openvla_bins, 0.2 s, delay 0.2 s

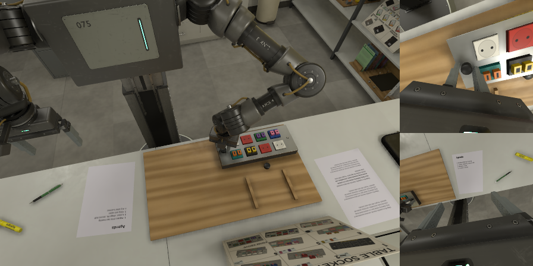R -379 33 604, 5 55 84, -98 20 -7, 110. L 100 69 990, 5 55 84, 95 24 -21, 31. Base. Camera 935, -4 -55 -84

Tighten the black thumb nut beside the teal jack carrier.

128 128 128 128 128 128 255 129 128 128 127 123 120 41 128 128 128
